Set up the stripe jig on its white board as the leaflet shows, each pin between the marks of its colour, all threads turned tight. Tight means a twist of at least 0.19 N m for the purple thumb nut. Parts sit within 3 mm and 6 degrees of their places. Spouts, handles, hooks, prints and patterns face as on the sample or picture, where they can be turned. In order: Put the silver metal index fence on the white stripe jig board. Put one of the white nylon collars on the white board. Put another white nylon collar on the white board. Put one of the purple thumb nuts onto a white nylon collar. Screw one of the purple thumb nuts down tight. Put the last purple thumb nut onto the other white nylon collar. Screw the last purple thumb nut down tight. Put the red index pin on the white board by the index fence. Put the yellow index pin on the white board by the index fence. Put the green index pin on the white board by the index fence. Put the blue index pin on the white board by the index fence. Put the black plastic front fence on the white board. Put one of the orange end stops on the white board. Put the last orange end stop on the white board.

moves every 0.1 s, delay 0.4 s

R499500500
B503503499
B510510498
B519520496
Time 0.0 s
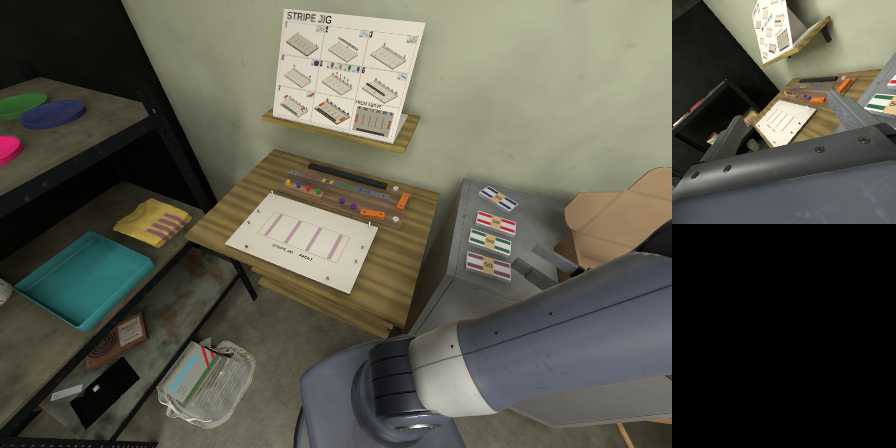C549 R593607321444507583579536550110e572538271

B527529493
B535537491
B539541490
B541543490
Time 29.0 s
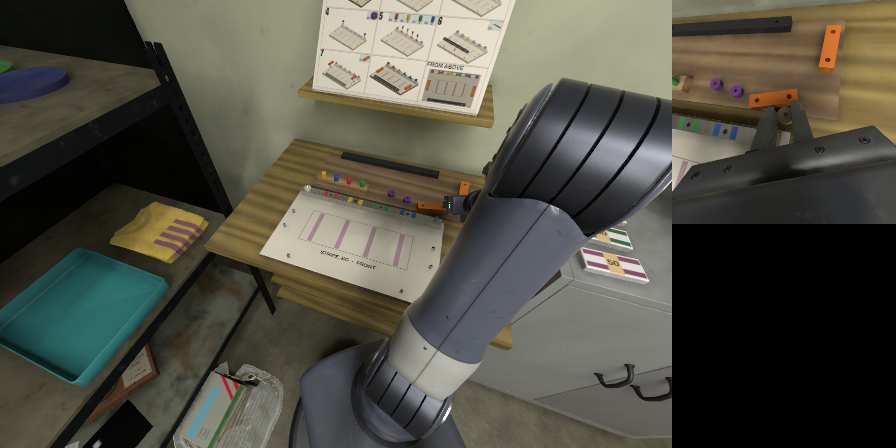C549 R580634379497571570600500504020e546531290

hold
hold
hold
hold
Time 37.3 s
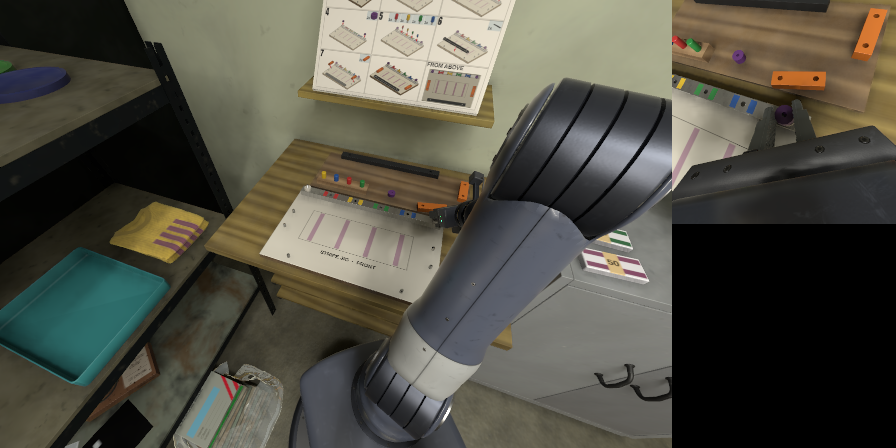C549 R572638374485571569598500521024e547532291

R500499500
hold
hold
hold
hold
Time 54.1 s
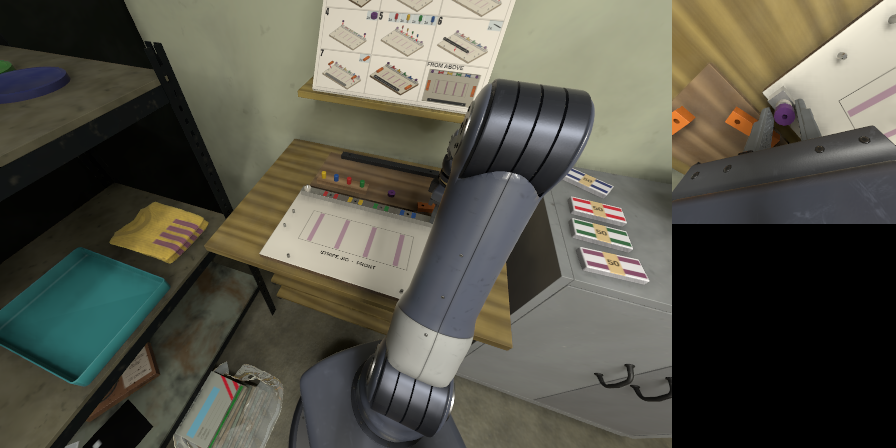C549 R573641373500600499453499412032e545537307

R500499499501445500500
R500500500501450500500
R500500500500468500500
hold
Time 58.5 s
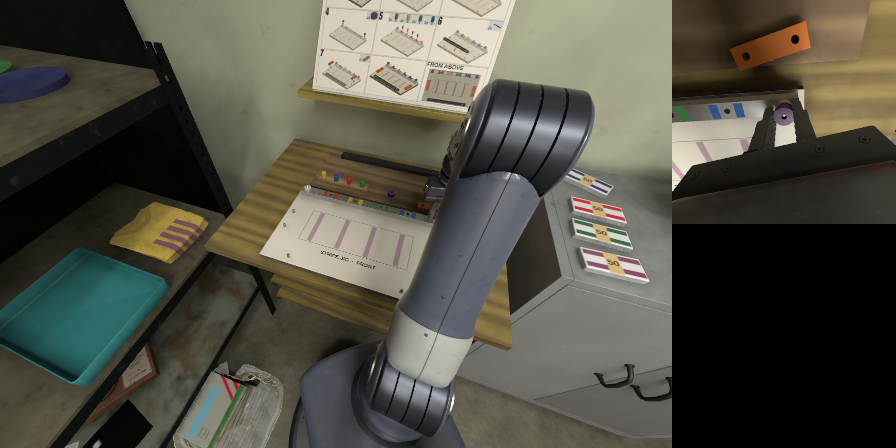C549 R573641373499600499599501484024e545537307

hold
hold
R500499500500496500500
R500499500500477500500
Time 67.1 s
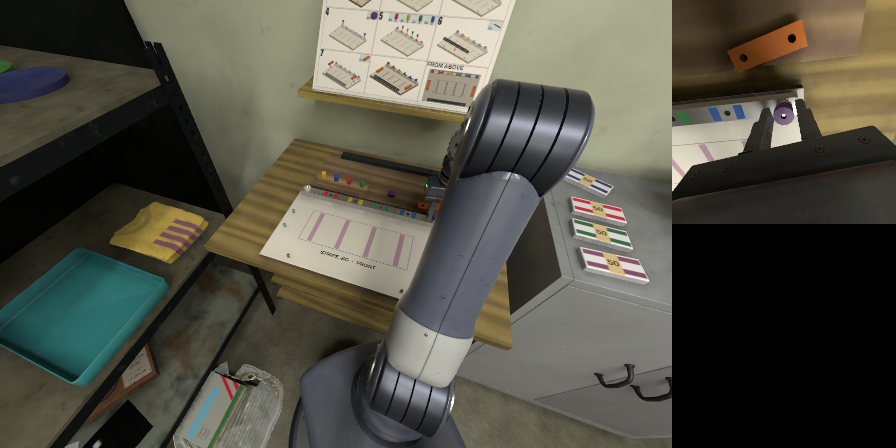C549 R573642373499600499598501482032e545537307

R499500499500445500500
R500500499500446500500
R500499500500445500500
R500499500501445500500
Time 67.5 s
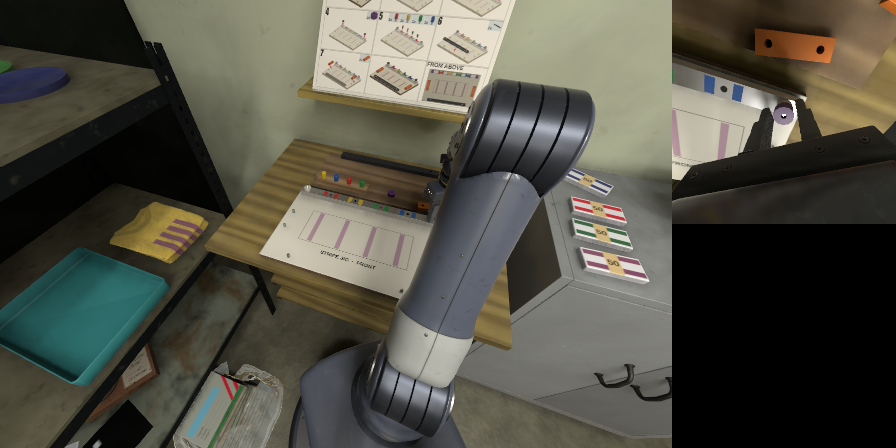C549 R573641373499600500593501537032e545537307

R500500500501445501500
R500500499500445500500
R500500499500445500500
R500499499500446500500
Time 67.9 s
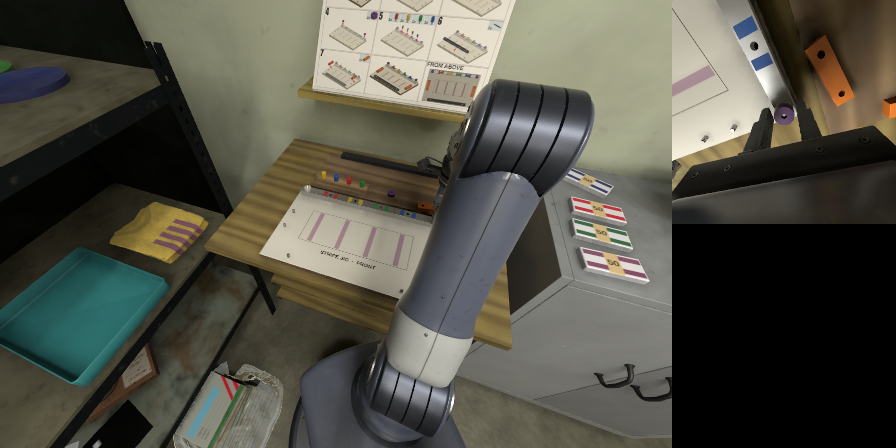C549 R573641373500600499536501593032e545537307

R500499500500446500500
R500499500500445500500
R500500500500445500500
R500500499501446500500
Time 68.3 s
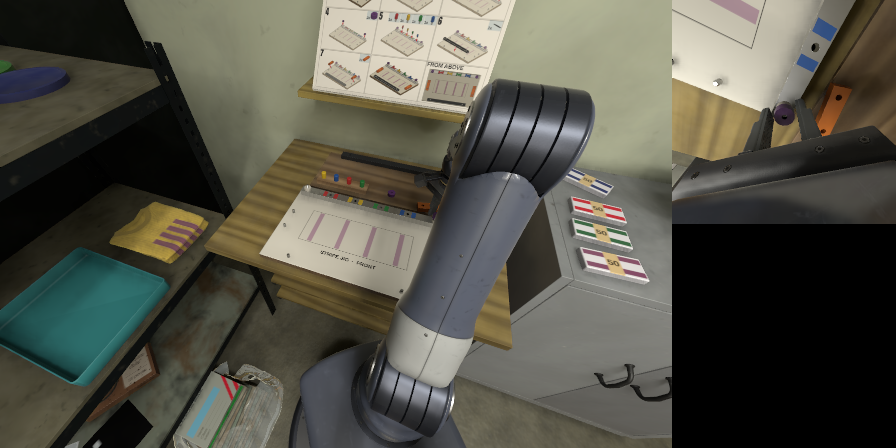C549 R573642372499600499455500589032e545537307

R500500499501445500500
R500499499500445500500
R500499500500445500500
R500500500500446500500
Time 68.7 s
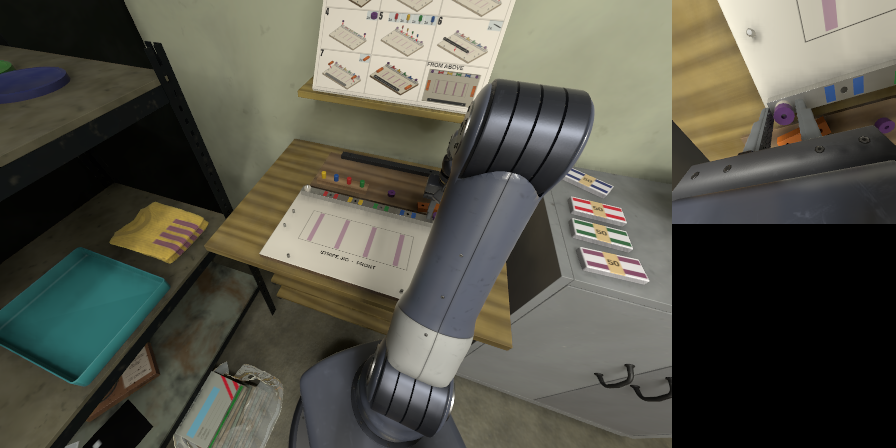C549 R573642373500600499404500527032e545537307

R500500500500445500500
R500500500500445500500
R500499499501445500500
R500499499501445500500
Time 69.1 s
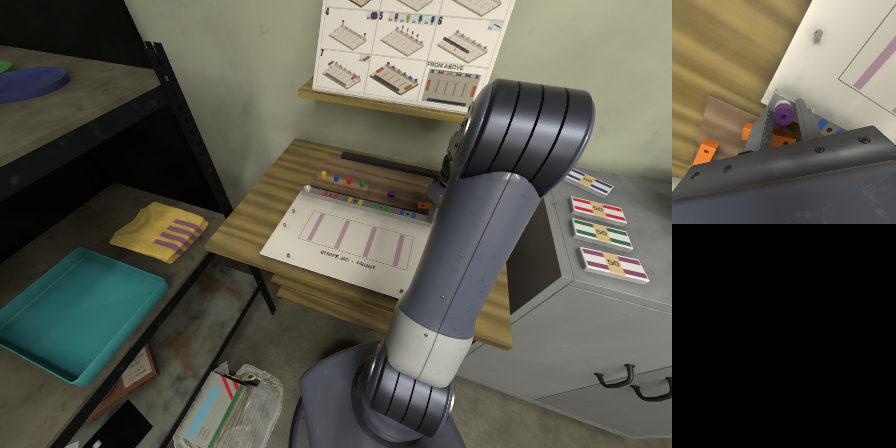C549 R573641372499600500415499447032e545537307

R500499499500446500500
R500500500500446500500
R500500500500446500500
R500500500501446500500
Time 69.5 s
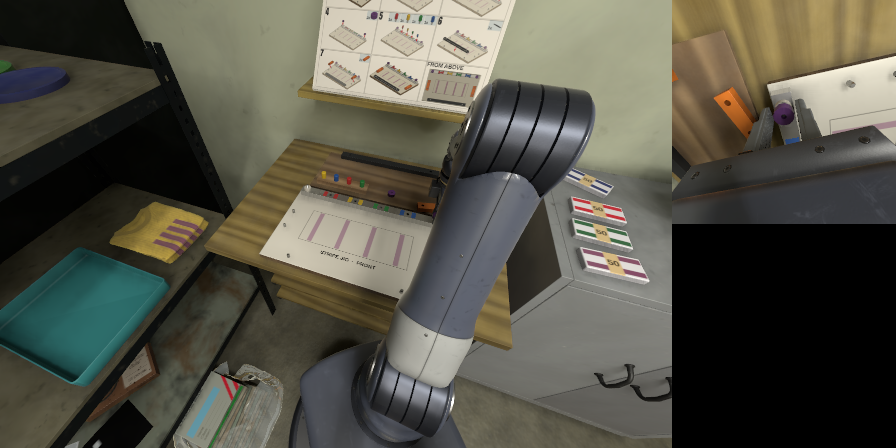C549 R573641372499600500493500400032e545537307

R500500499501458500500
R500499499500480500500
hold
hold
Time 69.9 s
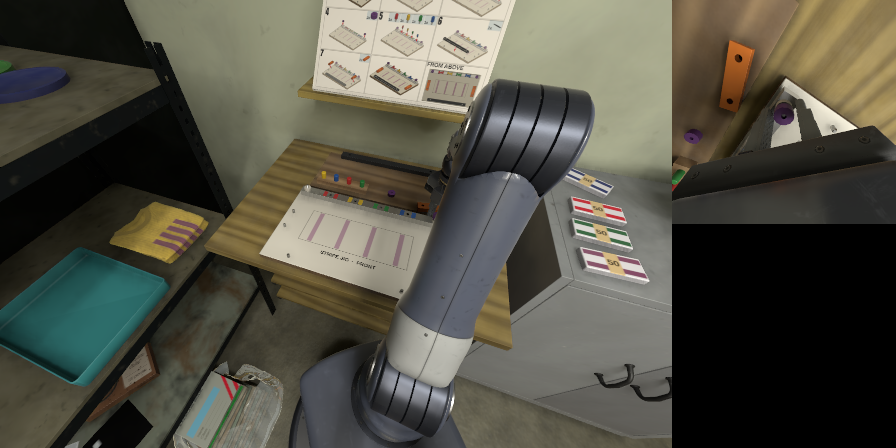C549 R573642373499600499561500420032e545537307

R500500499500500500468
hold
hold
hold
R500499500500512500500
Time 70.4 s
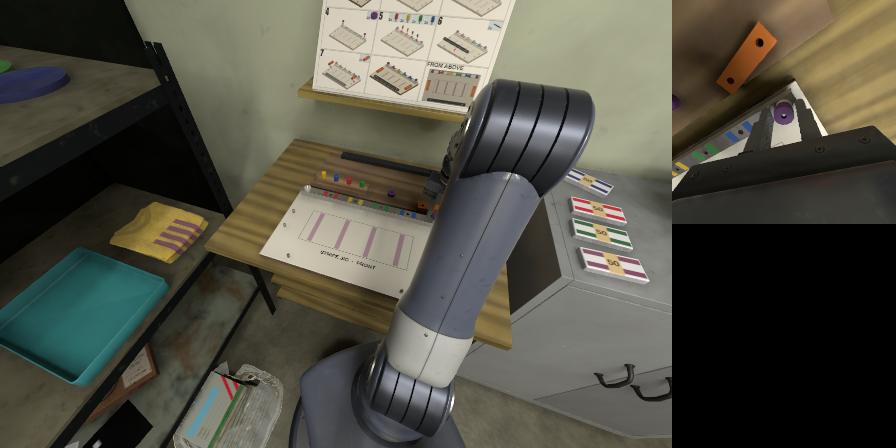C549 R573641372499600499580500440032e545537307

R500499500500533500500
R500500500500547500500
R500500500500550500500
R500500500500552500500
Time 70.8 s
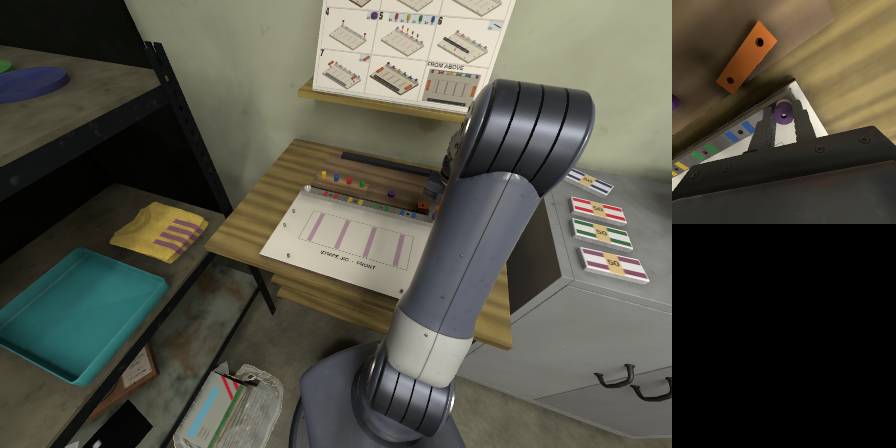C549 R573642372499600499580500441024e545537307

R500499499500552500500
R500499499499552500500
R500500499499552500500
R500500499499552500500
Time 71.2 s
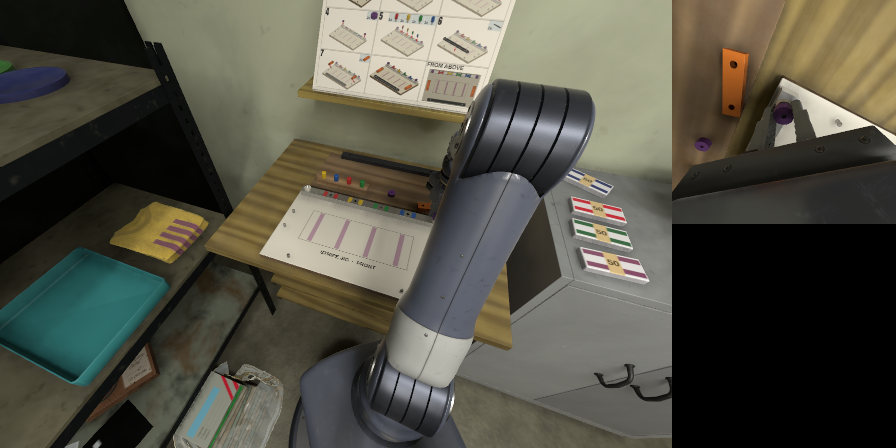C549 R573642373499600500531500405024e545537307

R500500499499552500500
R500500499499552500500
R500500499499552500500
R500500499499552500500
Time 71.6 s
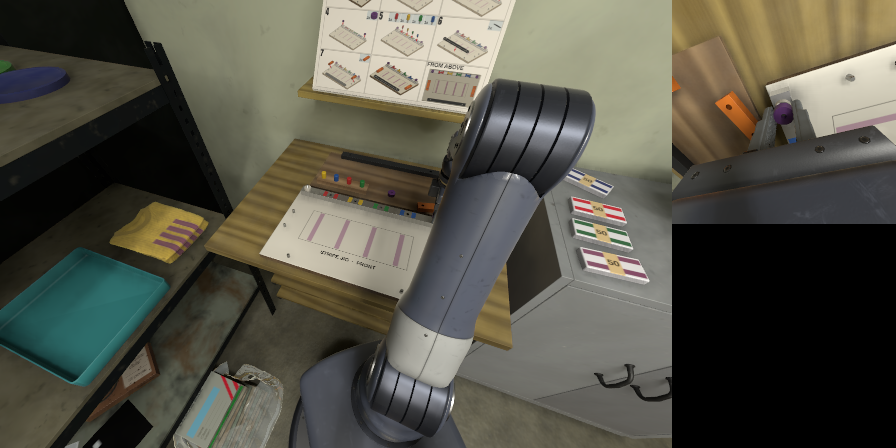C549 R573642373500600500455500411024e545537307

R500500499500552500500
R500500499500551500500
R500499499500552501500
R500499499500552500500
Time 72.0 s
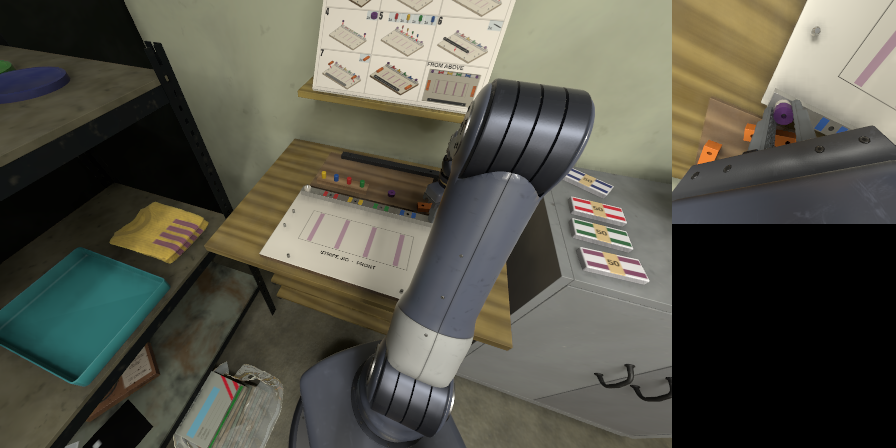C549 R573642373500600500405500469024e545537307

R499500499500551500500
R499500499500552500500
R499500499500552500500
R499500499500552500500
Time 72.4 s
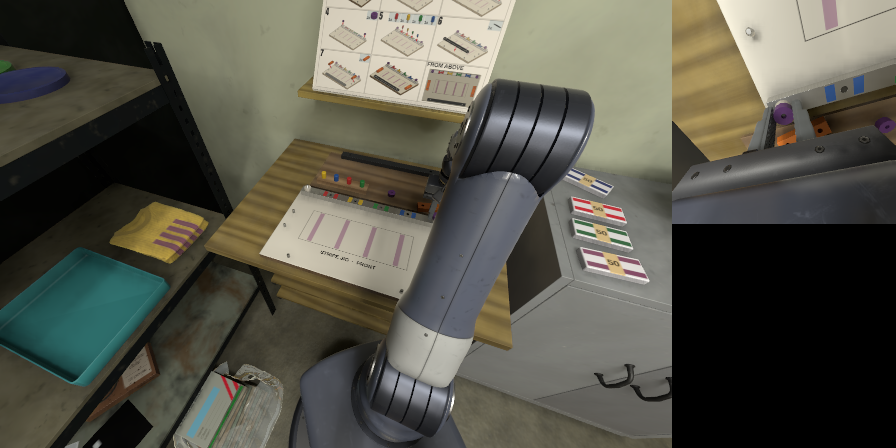C549 R573642373500600500416500554024e545537307

R499500499500551500500
R499500499500551501500
R499500499500552501500
R500500499499553500500
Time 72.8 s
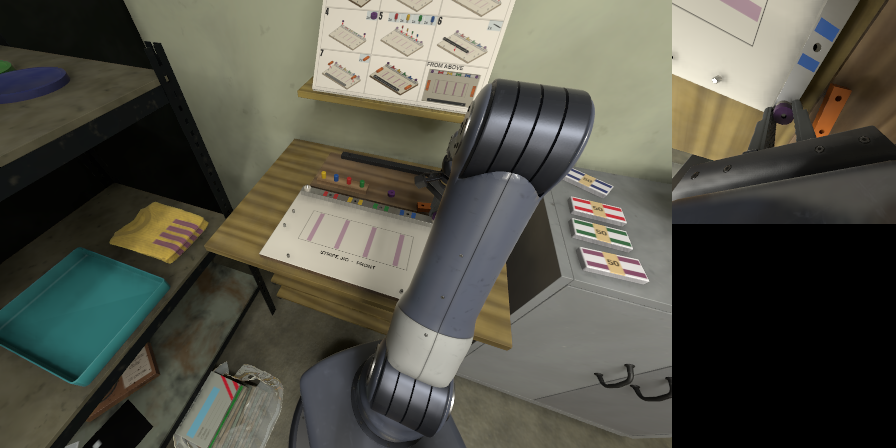C549 R573642373500600500480500598024e545537307

R500500499499552500500
R500500499499541500500
R500500499500520500500
hold
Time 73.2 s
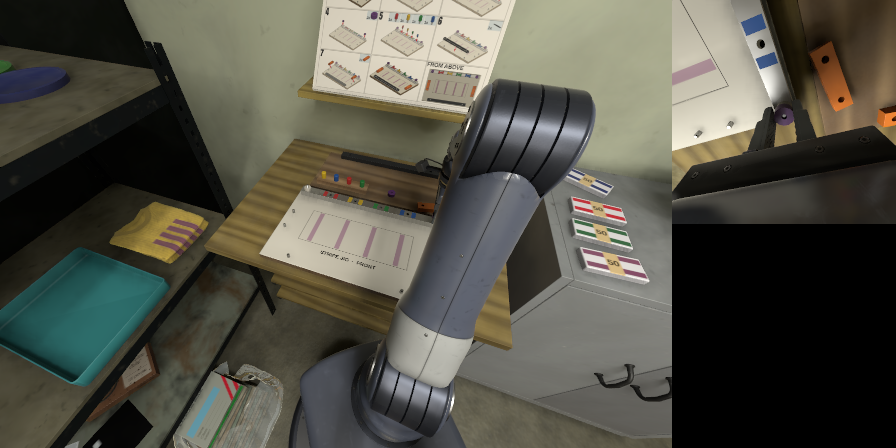C549 R572642373499600500546500589024e545537307

hold
R500499499500501500512
hold
R500499499
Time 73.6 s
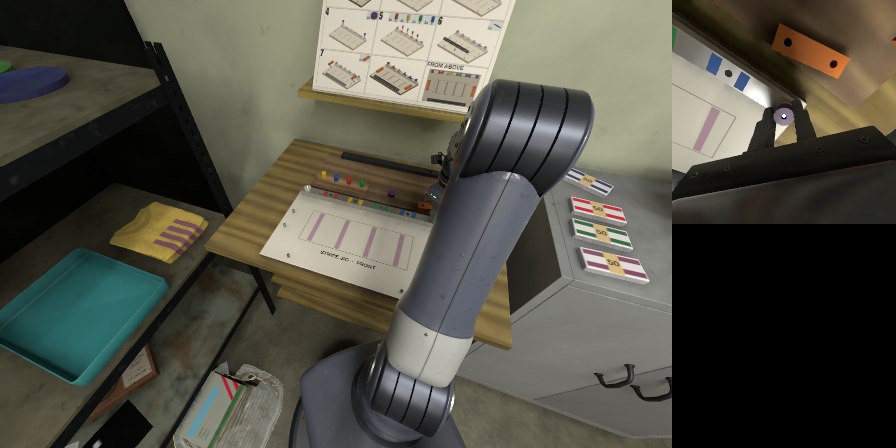C549 R573642373499600500586501551024e545537307

hold
hold
hold
hold
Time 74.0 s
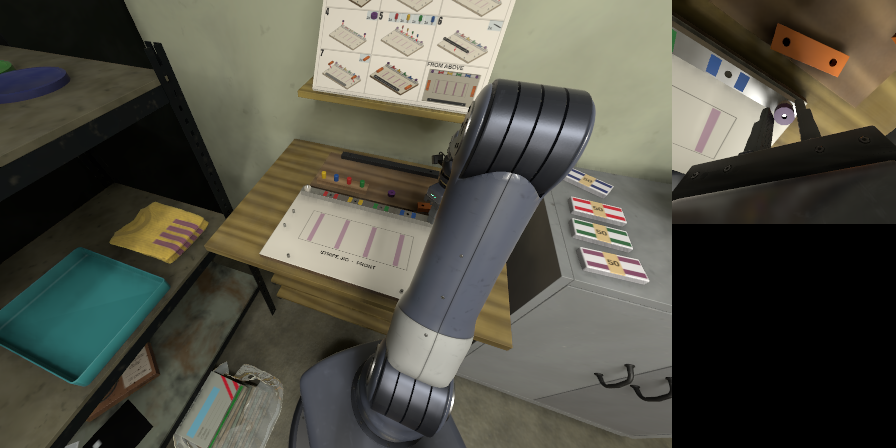C549 R573642372499600500586501550035e545537307

hold
R500500500
hold
R500500500
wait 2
R500491500
R498482501502499500505
R494473504507499501500
R490470508512498503500
R485480514514498506500
R482496521514499508500
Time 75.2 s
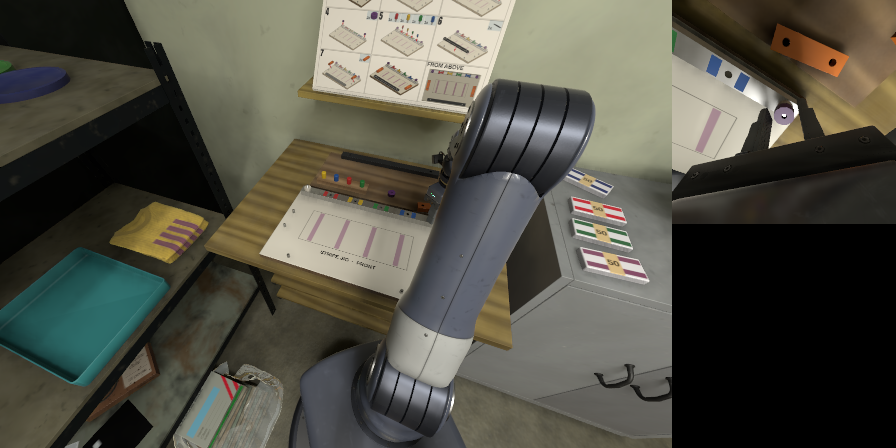C549 R573640373499600500587501550036e545537306

R479511528514500510500
R478520530514501511500
R478519531514502510500
R479512530514502509500
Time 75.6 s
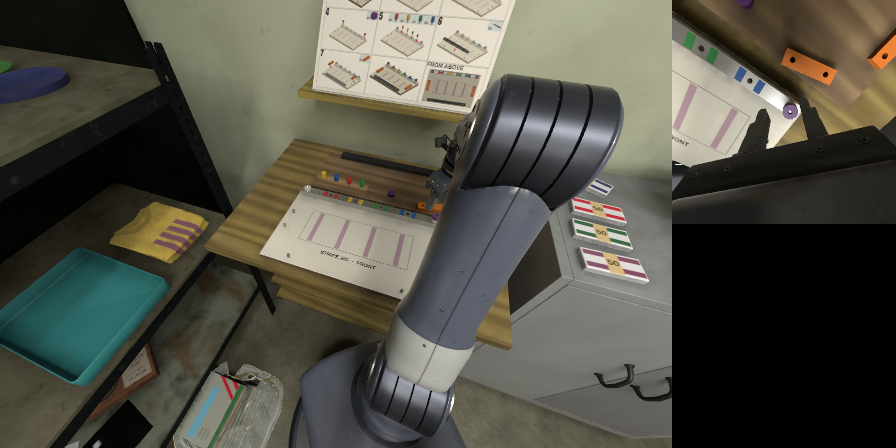C549 R568630377495599515585497552041e541533299

R479506529515502509500
R479502528515502509500
R480502527515501509500
R481504524513501509500
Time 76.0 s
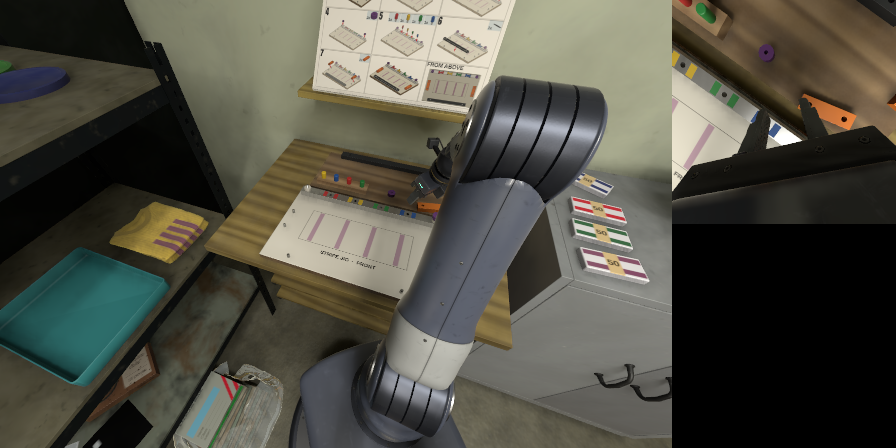C549 R559636390481592535586499550041e543535304

R486508518509501507500
R492509510505500504500
R497506504
R499502500501500500500
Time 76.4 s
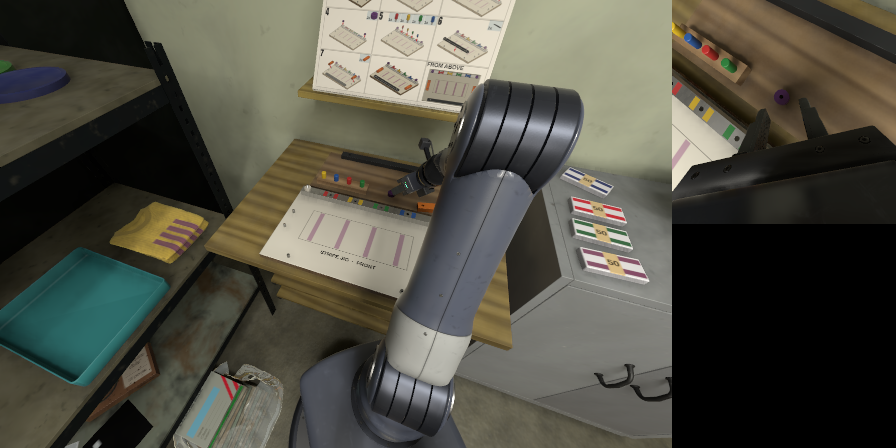C549 R550639402471578555588499548041e544538309

R500500499
hold
R500500500
R500506500
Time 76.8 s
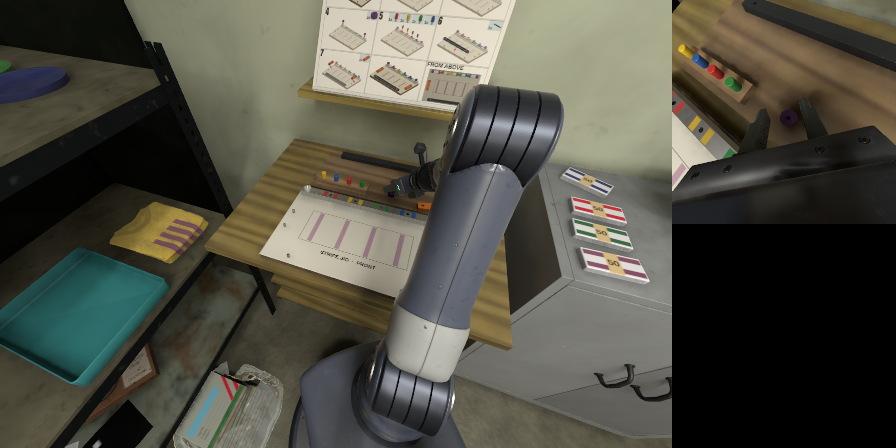C549 R546642408466571561588501547041e545541314

R500512500
R500514500
R500512500
R500507499
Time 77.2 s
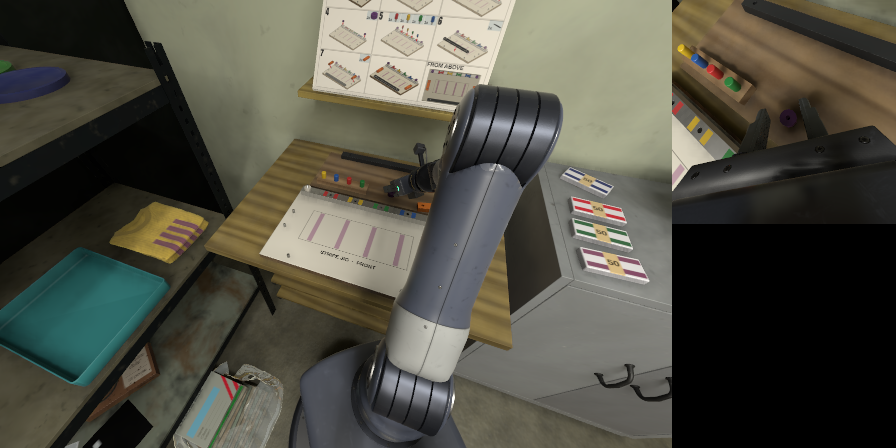C549 R546642408466571562588501547041e545541314

hold
hold
R500499500501501500460
hold
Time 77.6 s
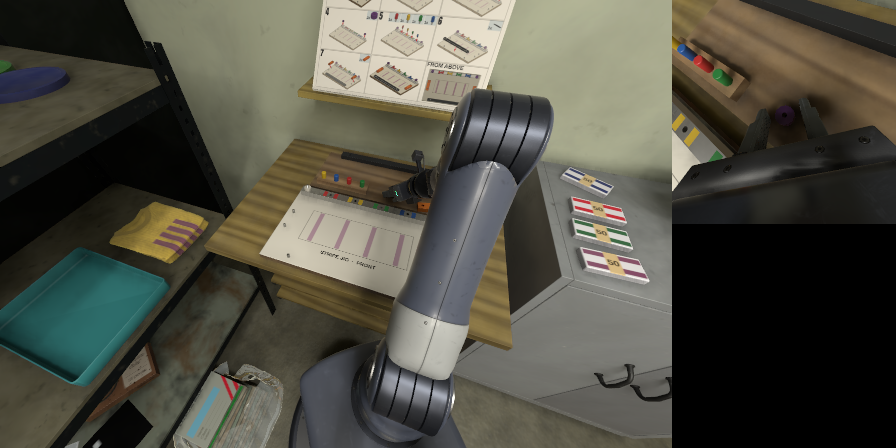C549 R546648408466571562588501547041e546543318

R500499499500500500500
hold
R500499500
hold
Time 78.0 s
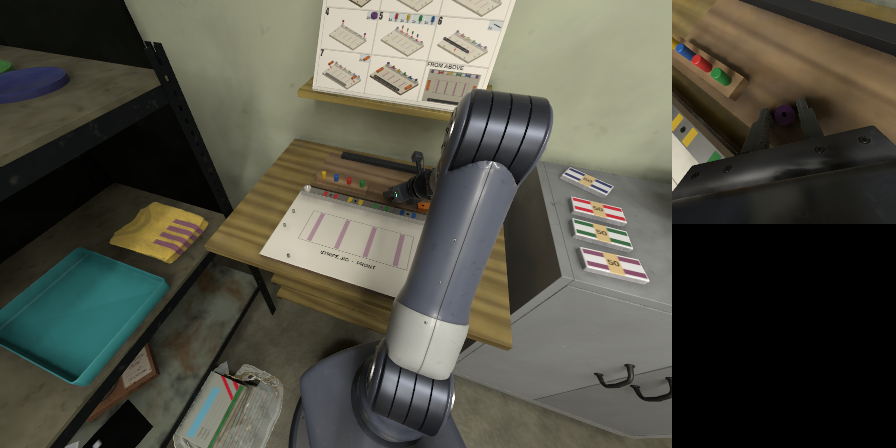C549 R546648408467571562589500547031e546544318

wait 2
R498491499500499500500
R494483498
R481478497500496500500
R466479495500493500500
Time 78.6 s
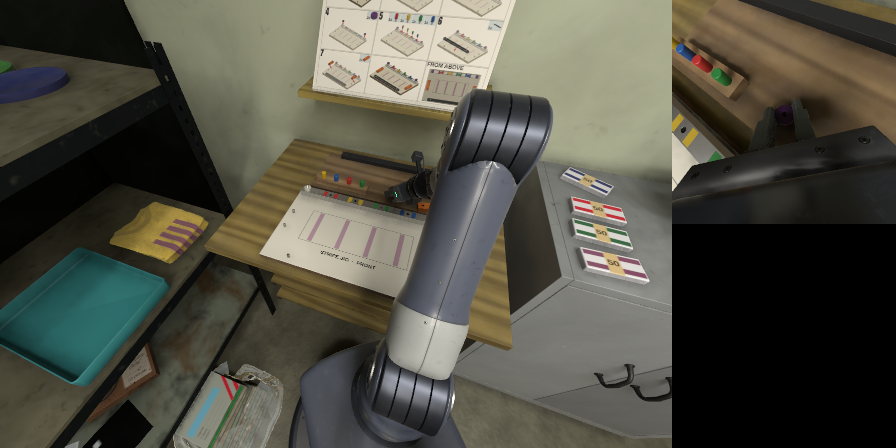C549 R546648408467571562588501547024e546544318

R455483494500491500500
R451487494500490501500
R450489497500489501500
R450490499500489500500
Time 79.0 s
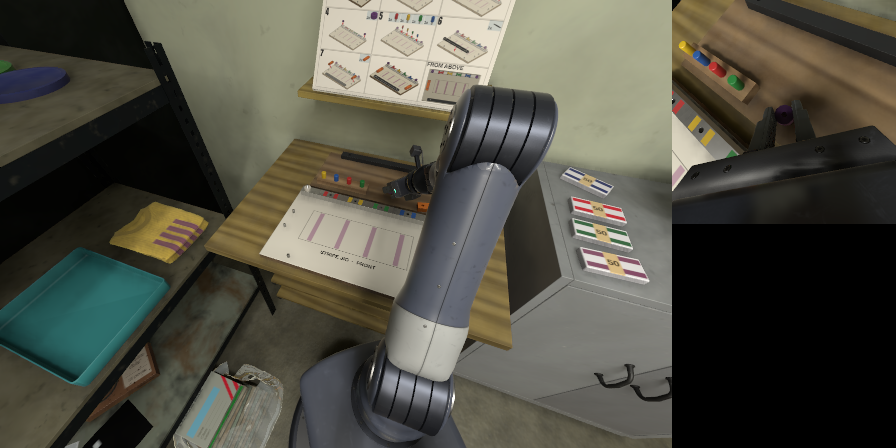C549 R542642407465571561587501549024e544541314

R450492500500490500500
R450493501500490501500
R449495502500490501500
R450496503500490500500
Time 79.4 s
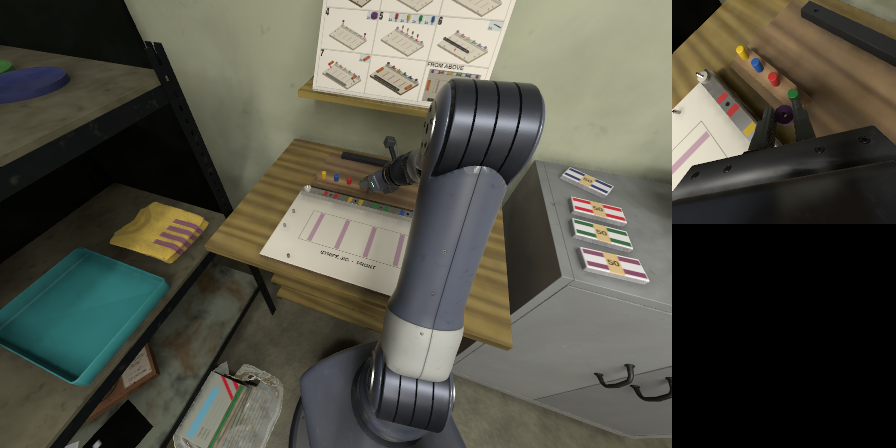C549 R521636406456571555579501562024e536538311

R451496503500490500500
R455496502501491501500
R467501501501494501500
R480505501500496500500
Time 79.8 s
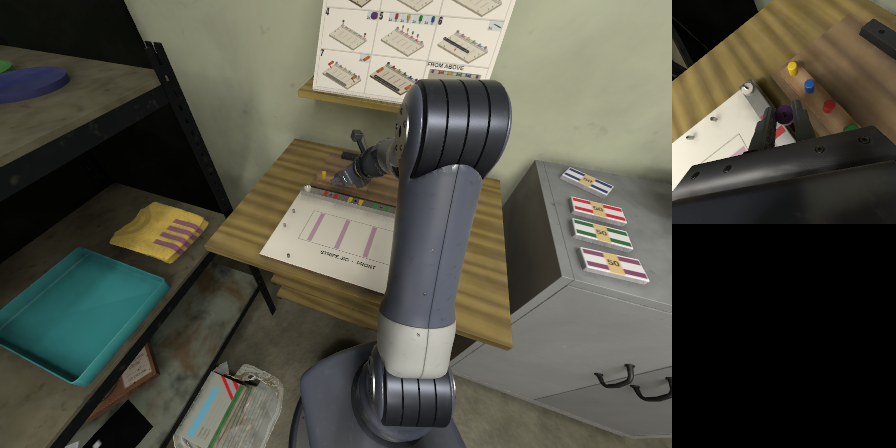C549 R499633407448571548569501573024e529538312

R491504500500498500500
hold
hold
hold
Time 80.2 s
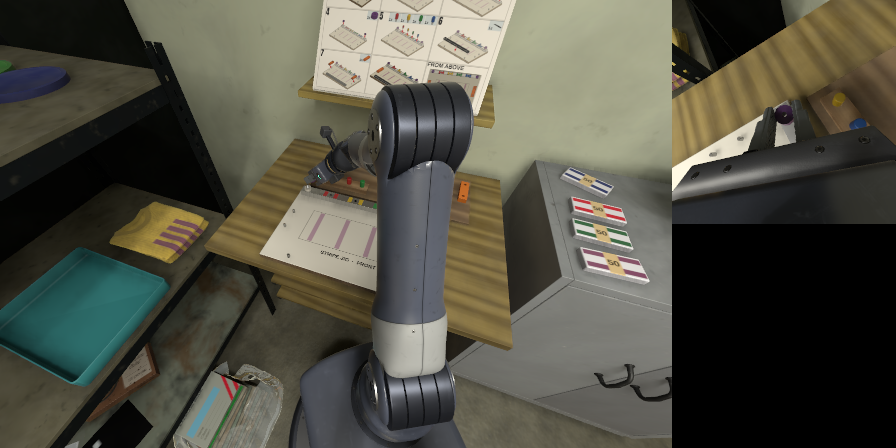C549 R480633408442571541559501581024e523541316

hold
hold
R501499499
hold
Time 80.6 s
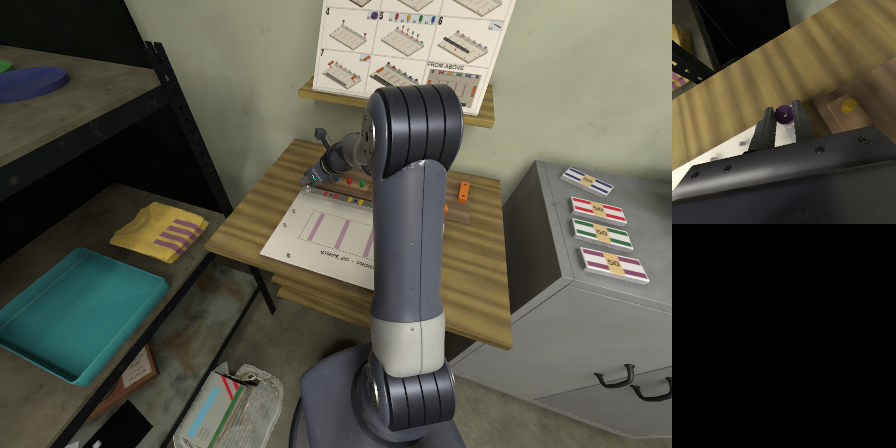C549 R478634408442571540557501582024e522542317

hold
R501501499
R501504499
R501505499
R501505499
R501507500
R501508500
R501507499
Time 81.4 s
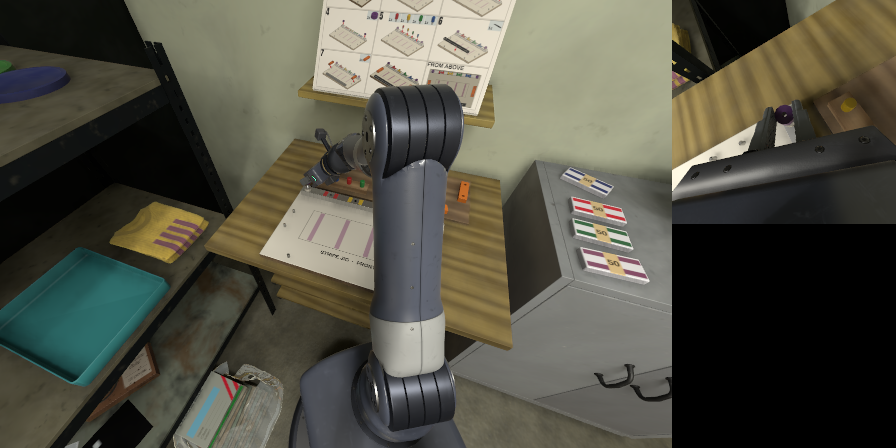C549 R478635408442571540557501582024e522542318

hold
hold
R501499499500500500511
hold
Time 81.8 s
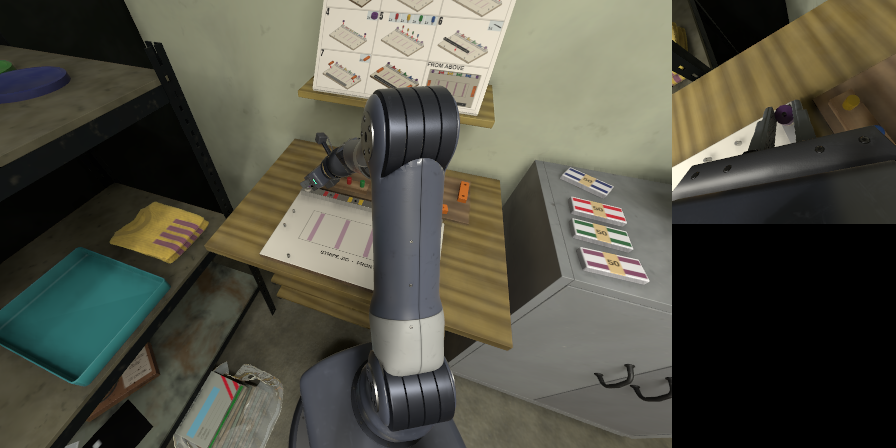C549 R478638408441570540557501582024e521543319

hold
hold
hold
hold
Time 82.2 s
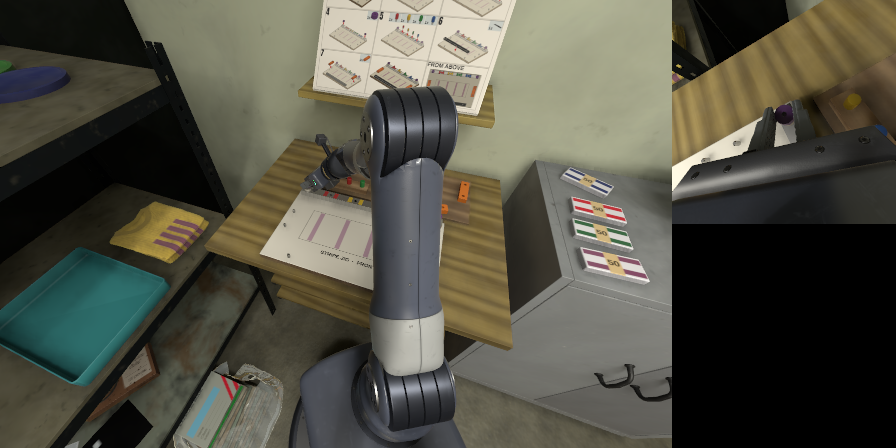C549 R478639408442571540557501582029e521543319

R500499500500498498500
R500499499498496495500
R501500499497494491500
R501501499496493488500
R501501499495492486500
R502501499495491486500
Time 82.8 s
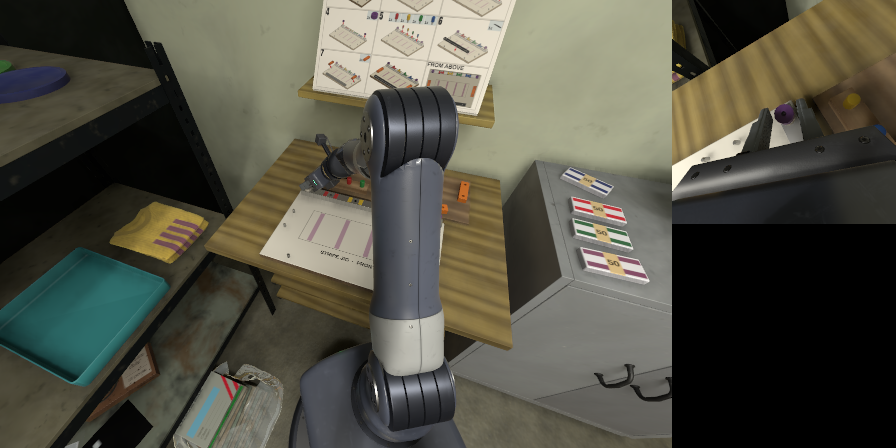C549 R478638408442572539556500583035e521543320

R502501499495491486500
R502502498495491486500
R501501499495492486500
R501501499495492486500
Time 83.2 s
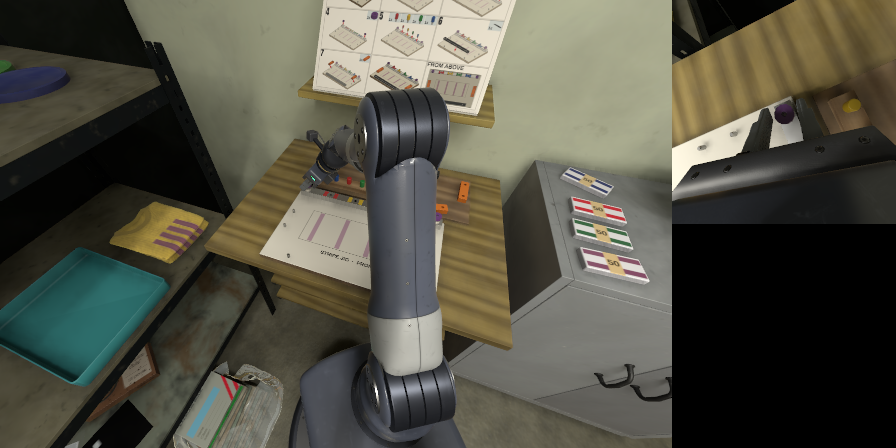C549 R478639408451582529547497588035e519544321

R502501499495491486500
R502501498495491486500
R502501498495491486500
R501501499495492486500
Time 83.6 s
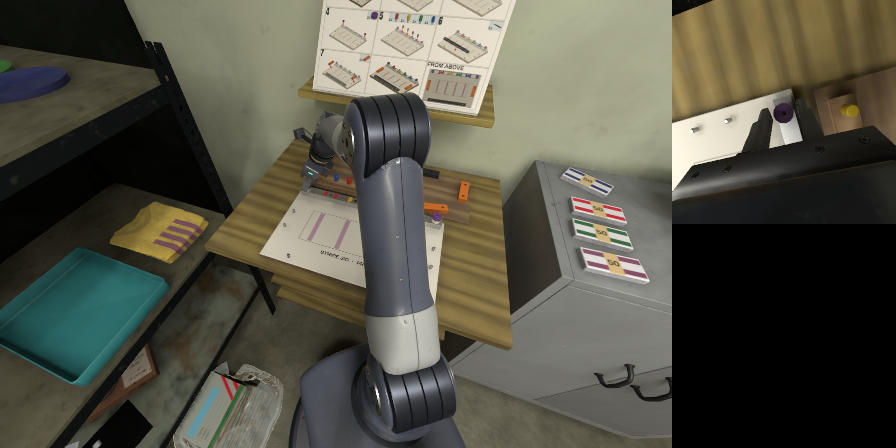C549 R478640408467593516534496594035e515547324

R501501499496493488500
R501500499497491491500
R501499499499476495500
R500500499500460499500
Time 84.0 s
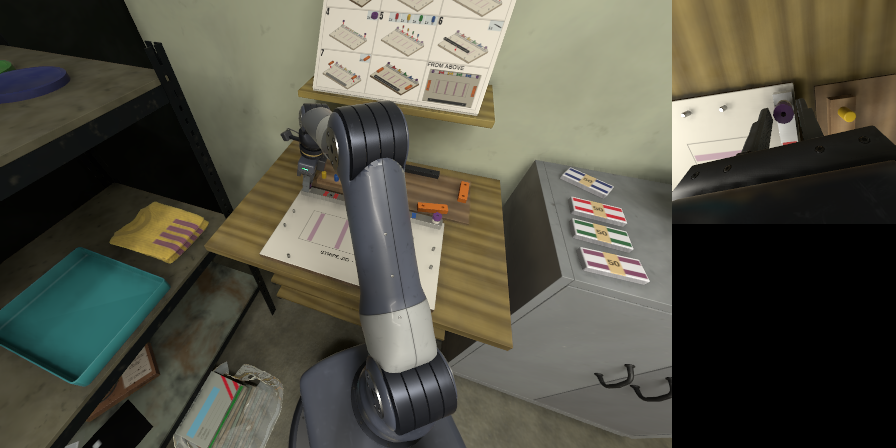C550 R479641407489599504518498598035e509553329

R501500499500454500500
R501499499500452500500
R500499499500452500500
R501499499500452500500
